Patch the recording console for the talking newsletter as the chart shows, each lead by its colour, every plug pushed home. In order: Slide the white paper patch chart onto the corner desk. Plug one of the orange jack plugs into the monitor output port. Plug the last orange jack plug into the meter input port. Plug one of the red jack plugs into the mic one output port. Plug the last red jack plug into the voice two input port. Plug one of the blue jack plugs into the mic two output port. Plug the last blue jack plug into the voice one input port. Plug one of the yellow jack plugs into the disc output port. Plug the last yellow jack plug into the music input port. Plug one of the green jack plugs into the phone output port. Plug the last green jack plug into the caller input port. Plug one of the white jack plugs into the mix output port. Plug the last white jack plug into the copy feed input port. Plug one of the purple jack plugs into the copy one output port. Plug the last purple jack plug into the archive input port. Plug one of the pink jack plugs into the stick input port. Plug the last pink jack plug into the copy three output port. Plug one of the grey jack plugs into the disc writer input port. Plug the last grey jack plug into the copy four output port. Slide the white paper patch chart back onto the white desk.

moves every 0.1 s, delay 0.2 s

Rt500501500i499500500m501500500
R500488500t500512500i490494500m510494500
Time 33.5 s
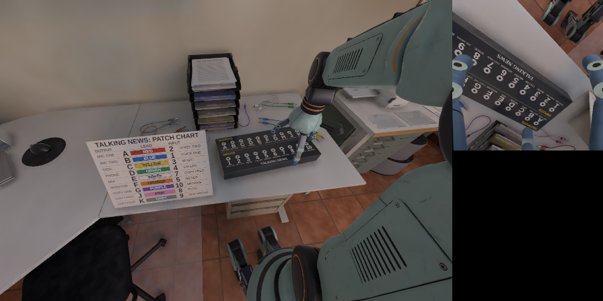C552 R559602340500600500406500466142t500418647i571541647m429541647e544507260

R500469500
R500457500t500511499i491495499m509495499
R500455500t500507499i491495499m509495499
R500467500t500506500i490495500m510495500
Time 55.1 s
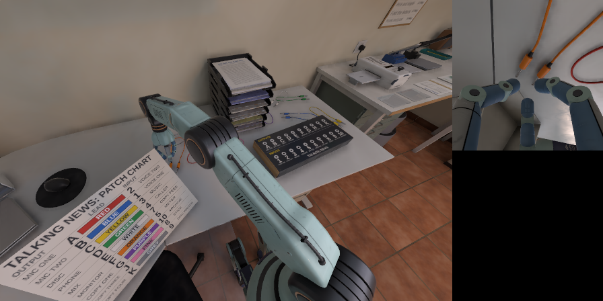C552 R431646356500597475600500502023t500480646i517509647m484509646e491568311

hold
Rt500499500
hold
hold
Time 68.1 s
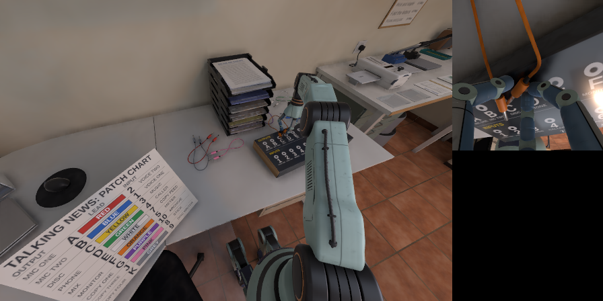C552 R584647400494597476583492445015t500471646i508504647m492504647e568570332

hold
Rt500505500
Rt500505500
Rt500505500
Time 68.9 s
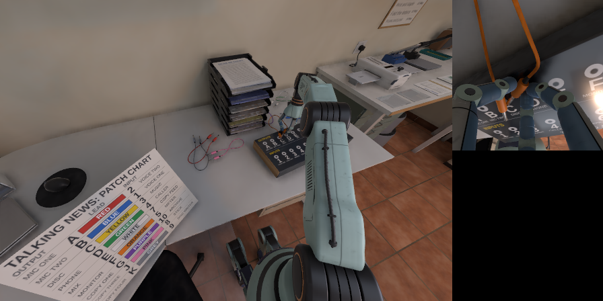C552 R584647401494597477583492445009t500476646i505503648m493503648e568570332

R501500498i477487482
R501494498t500516493
R500486499
R500481500t500510496i483491488m518492488
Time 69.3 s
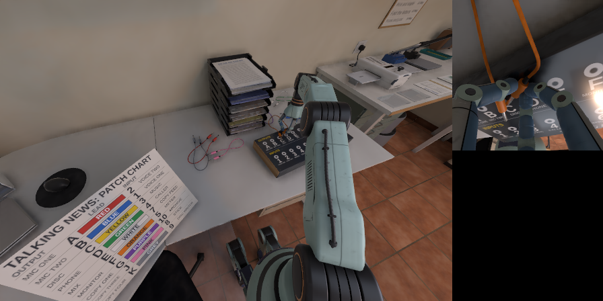C552 R584646400494597476583491445006t500478646i504501647m494501647e567570332

R500482500
R500486500
R500492500
hold
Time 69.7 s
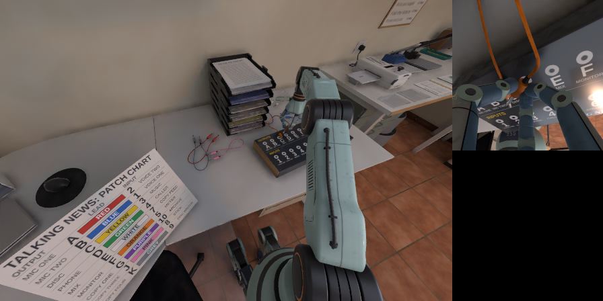C552 R584639400494597476583491445007t500477646i505501647m494501647e567568331

hold
hold
hold
hold
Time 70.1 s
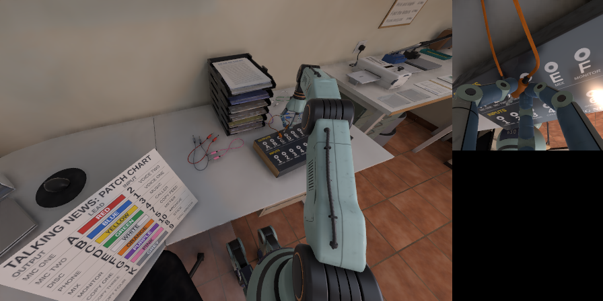C552 R584638400494597476583491445007t500477646i505501647m494501647e567568331

R503484501501499500500
R507469503503497502500
R510473503506489510500
R512485504510481518500t500512495i482491487m520491487
R513492504513477522500t500513494i480490485m522490485
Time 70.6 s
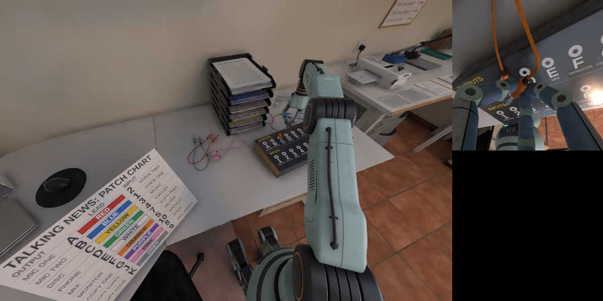C552 R586630401493597479585495448007t500477646i505501647m494501647e570566330

R513494504515477522500t500515493i478489483m523489483
R513497504517478521500t500516493i477488483m524489482
R513499504519479520500
R512500503522479519500
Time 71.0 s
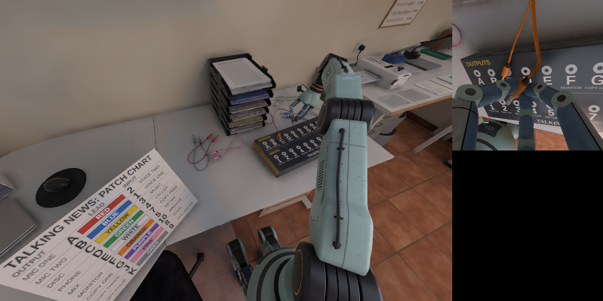C552 R591626403468594491594531482006t500478646i504501647m494501647e580566327

R512500503523480517500
R512500503524481516500
R512502504526481515500
R512503504528483513500
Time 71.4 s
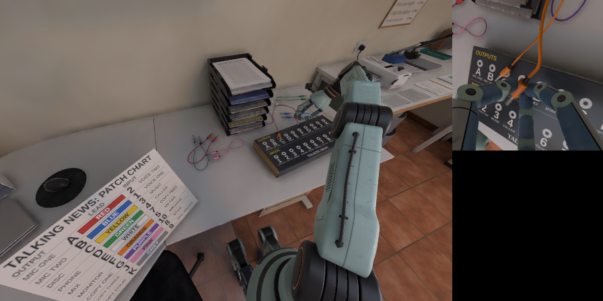C552 R595626405444582507581553525006t500478646i504501647m494501647e590570324

R512504504530486511500
R511505503532489508500
R510507502533493504500t500513494i480490485m522490485
R509509502534496501500t500510496i483491489m519492488
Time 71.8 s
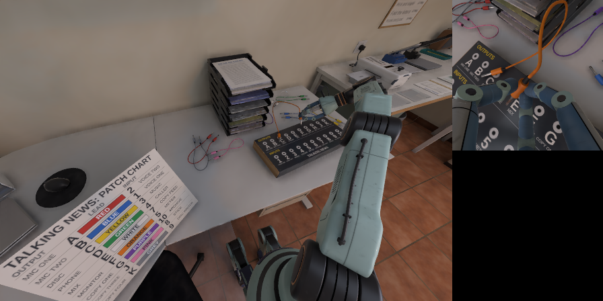C552 R600627407427564523561546565006t500478646i504501647m494501647e597572321

R509512502534498498500
R507520502526500497500t500511495i482491487m520491487
R504524501516501498500t500513494i480489485m522490485
R502517500508501499500t500511495i482491487m520491487
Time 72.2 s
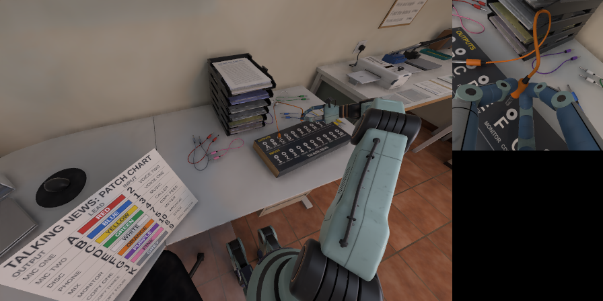C552 R604631409425547547557509582007t500477646i505502647m494501647e599568318

R501506500502500499500t500511496i483491488m519492488
hold
hold
hold
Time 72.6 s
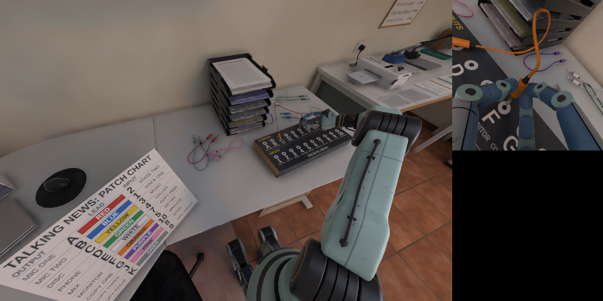C552 R605637409426543552557499582006t500477646i504501647m494501647e600569318

hold
hold
hold
hold
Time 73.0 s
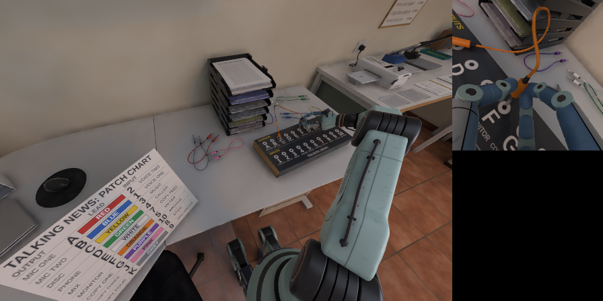C552 R605637409426543552557499582007t500477646i504501647m494501647e600569318

hold
R501502499
R502504498501500500500t500512495i482491487m520491487
R502504498t500513494i481490486m521491486
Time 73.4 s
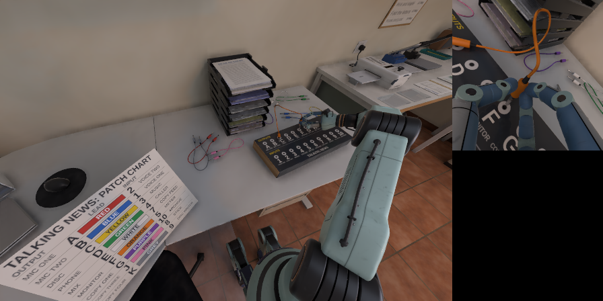C552 R605637409426543552557499582007t500477646i504501647m494501647e600570318

R501504499
R500505500
R500506500i481490487
R502505499
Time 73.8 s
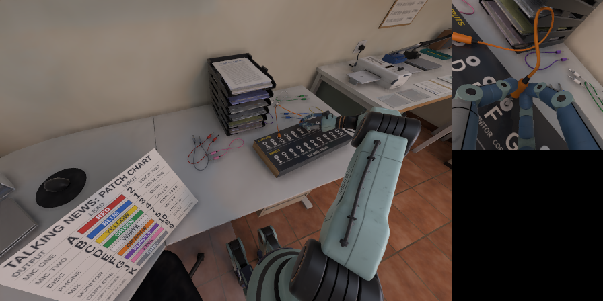C552 R605639408426543552557499582006t500478646i504501647m494501647e601571318

R504503497
R504502496
R504501497
R503502499t500512495
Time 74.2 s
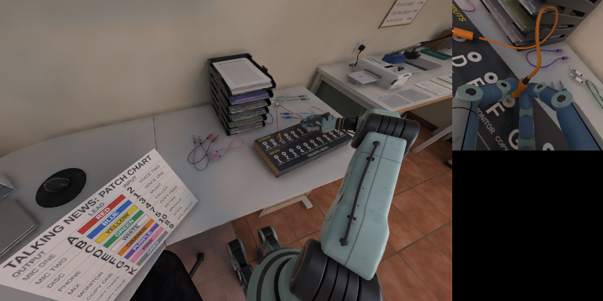C552 R607641407426543552557499582006t500478646i505502647m494501647e601572318

R501504500
R500506500
R500507500t500513494i479489485m521490485
R500506500t500515493i477488482m523489483
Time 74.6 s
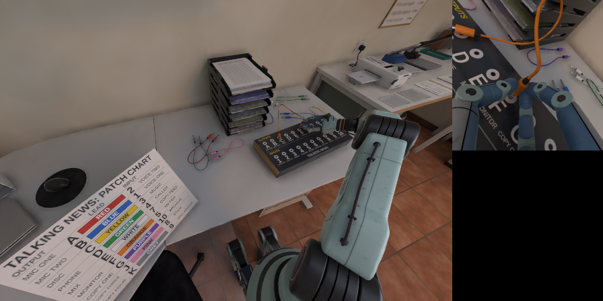C552 R607642407426543552557499582006t500478646i505501647m495500647e602573318

Rt500517492i475487480m525488481
Rt500518492i474487479m526488480
hold
Rt500513495i480490486m520490486
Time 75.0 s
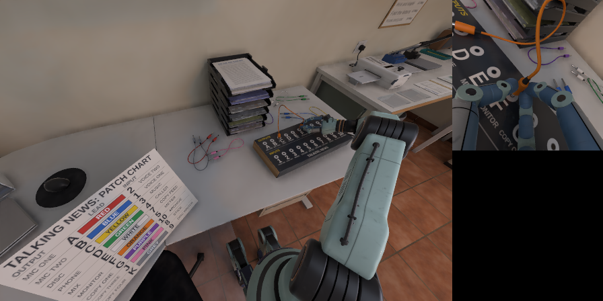C552 R607643407426543552557499582005t500478646i505501647m495500647e602573318

Rt500504498i493496496m507496496
Rt500499500i501500500m499500500
Rt500497500i503501500m497502500
Rt500495500i504502500m496503500
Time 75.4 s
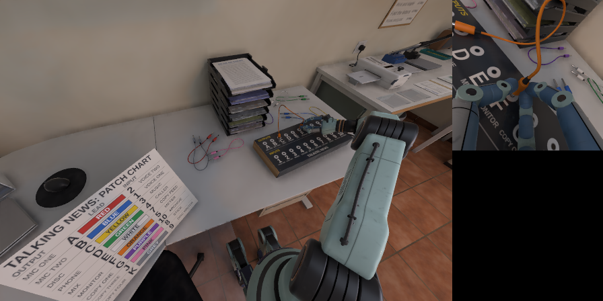C552 R607643407426543552557499582008t500477646i506502648m494500647e602573318

Rt500493500i513508499m488508499
Rt500494500i514509498m490508499
Rt500499500i509507499
R500500500499500499500t500505501i503503500
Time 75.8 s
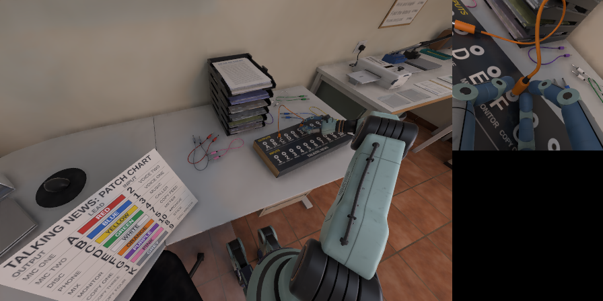C552 R607643407426543552557499582026t500470646i515507647m486506647e602574318

R499499501496500493500t500508501m498502501
R497498501491500488500t500508501m497502501
R496497501488500483500t500505500m498502501
R497497501486500479500t500504499m499501500
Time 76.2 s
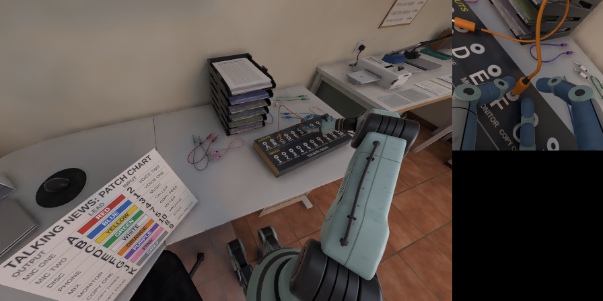C552 R607643407431553549557499582027t500476647i518510647m483510647e599569318

R496497501484500477500
R495497501482500475500t500503499
R494495501482500474500
R494494501482500474500t500502500
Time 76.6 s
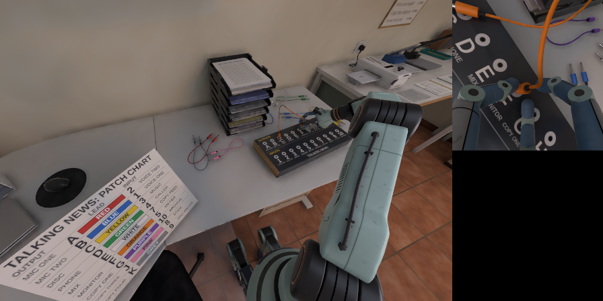C552 R606643407453582533556499583026t500480646i518510647m482511647e589559320

R494493500483500475500t500501500
R495493499484500478500t500499500m501499500
R496493500486500480500
R496494500489500484500
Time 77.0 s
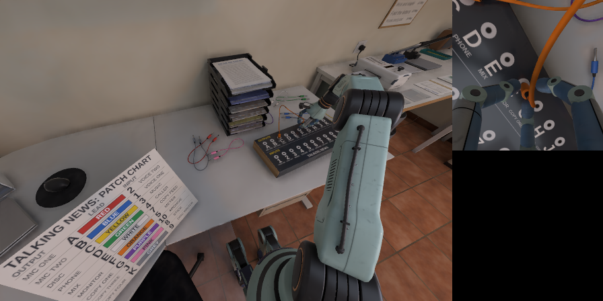C552 R604640406485598510556500583025t500481646i518510647m482511647e578557323

R497496499494500490500
hold
hold
R500500500499500500500
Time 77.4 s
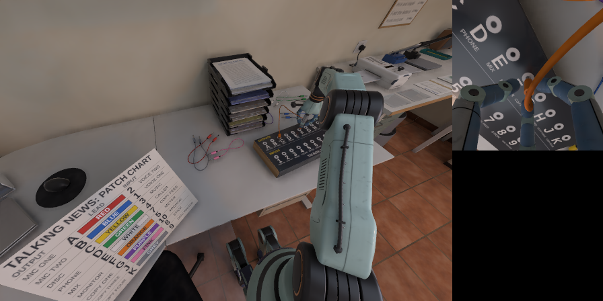C552 R604639406501600500556499583025t500480646i518510647m483510647e574558325

hold
hold
R501500501t500504500i496498500m504498500
R501499502501500501500
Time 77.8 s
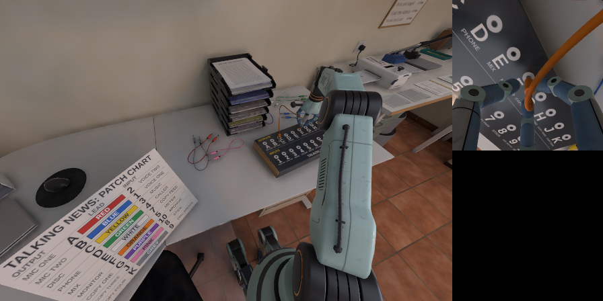C552 R604639406501600500556500583025t500480646i518510647m483510647e574559326

R501499502t500504500i496498500m505497500
Rt500504500i496497500m505497500
Rt500504500i496497500m505497500
Rt500504500i496497500m505497500
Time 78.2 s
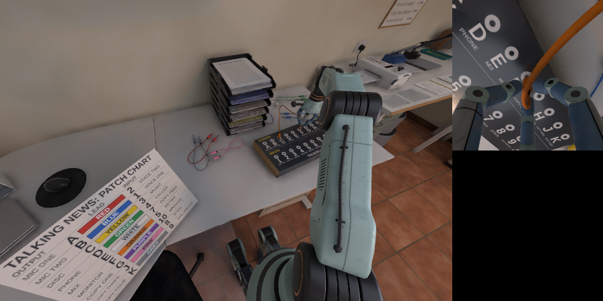C552 R604638406500600500556500583015t500484646i514508647m487507647e574559326

R500500499t500504500i495498500m505497500
R500502499t500499500i497499500m500500499
R500506499t500505497i492496495m508495495
R500510500
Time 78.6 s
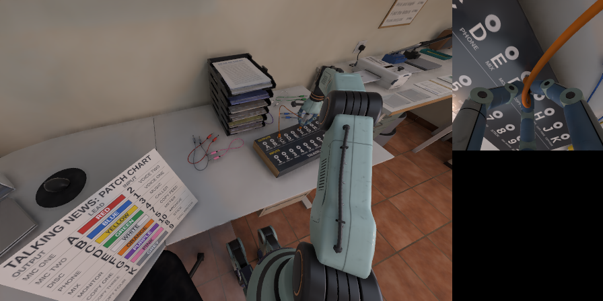C552 R604638406500600501556500583009t500487647i511506648m490506648e574559326

R500512500i494496496
R500514500m508496496
R500515500t500506498i493496497m509496496
R500513500t500507497i492495496m510495495
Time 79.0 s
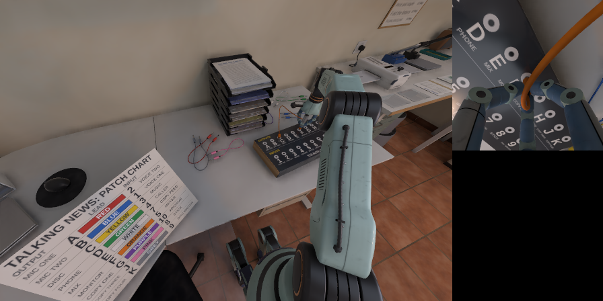C552 R604641407500600501556499583008t500487646i511506646m490505646e574560326

R500509500i491495495
Rt500508497i490494495m511493494
Rt500509496i489493494m513493493
Ri488492493m514492492
Rt500511495i487492492m515491491
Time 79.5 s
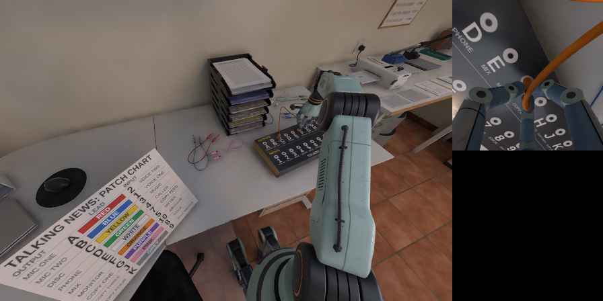C552 R604642407500600501556499583008t500487646i510506646m490506646e574560327

Ri486491492
Rt500512494i485491491m516490490
R500509500t500513493i484490490m517490489
R500510500m518489488
R500511500t500514493i482490489m519489488
Ri481489488m520488487
Rt500515492i480489487m521488486
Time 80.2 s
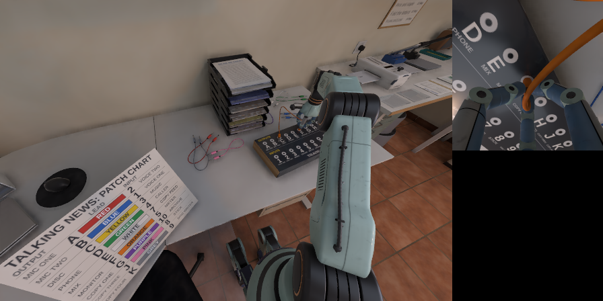C552 R604643407500600501556499583007t500488645i510506646m491505646e574560327

Rt500516491i479488486m522487485
hold
Rt500517490i478487484m523486483
Rt500518490i477486483m524486482
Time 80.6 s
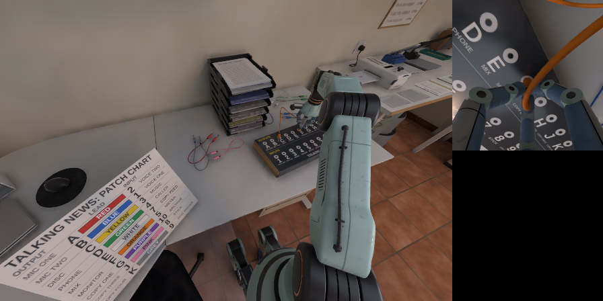C552 R604643407500600501556499583007t500488645i510506645m491506646e574560327

Rt500519489i476486482m525485481
Rt500518490i477487484m524486482
Rt500509496i488493494m512493493
Rt500499500i500500501m500500501
R500509500t500498500i502501500m498501500
R500507500t500496500i503502500m497502500
R500492501t500497500i503501499m497501499
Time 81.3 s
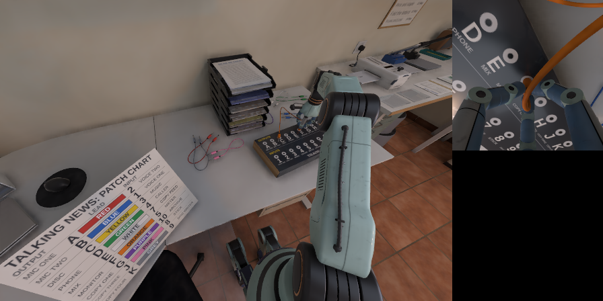C552 R604644406500600501556500583011t500486646i512507646m489507647e574560327

R499473500
R500457499502500499500i502501500m496502500
R500444499506501498500t500498500i502501500
R499436498512505497500t500498501i502501501
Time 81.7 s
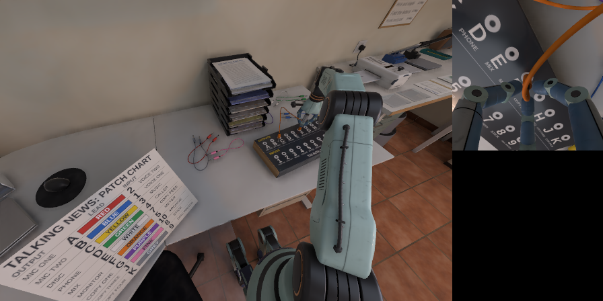C552 R604634406500600502556498583017t500483646i514508645m486508646e573556324

R498434496516512497500t500498501i502501501
R495433493518518498500
R491436490519521499500t500499500m499500500
R482443482517523502500
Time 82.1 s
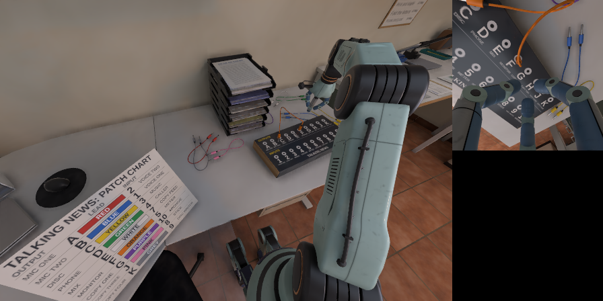C552 R603605405507597523568479570021t500481646i516509646m484509646e567534310

R470455472513524506500
R458472469507525510500
R448490472501525513500
R451514484494524513500
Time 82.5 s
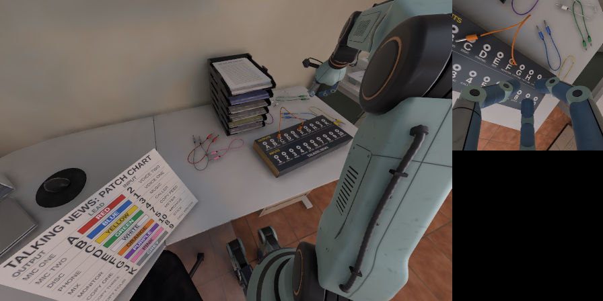C552 R591585395511591539590474535022t500481646i516509646m483509646e555517289

R463537498488524512500
R477554506482525511500
R488561506478524508500
R495560504475521505500
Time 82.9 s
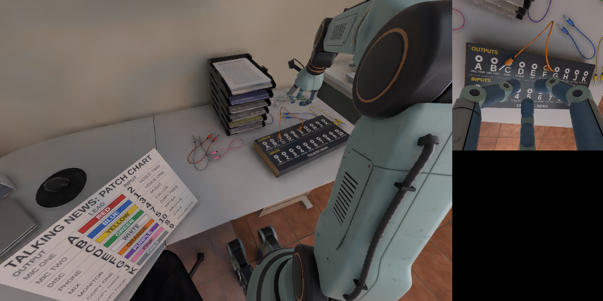C552 R574598392506598521600494501022t500481646i516509646m483509646e552520295

R498558504473518503500
R500552504476514501500
R500545502484509500500
R500529500492505500500
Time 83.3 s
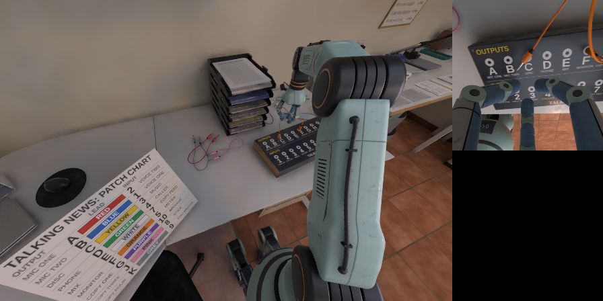C552 R572624392502598482597494475023t500481646i516509646m483509646e557543319

R500512499497502500500
hold
hold
Rt500497500i498499500m502499500
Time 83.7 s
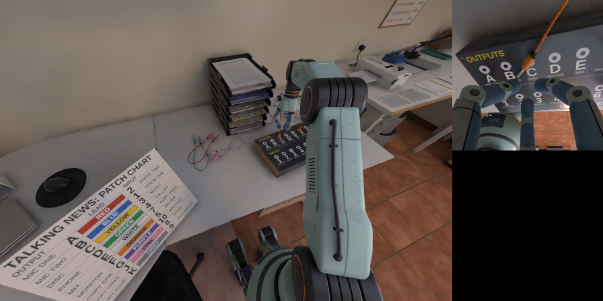C552 R572631392501597475596492472023t500481646i516509646m483509646e558550324

Rt500489500i491495500m509495500
hold
Ri492496500m508496500
hold
hold
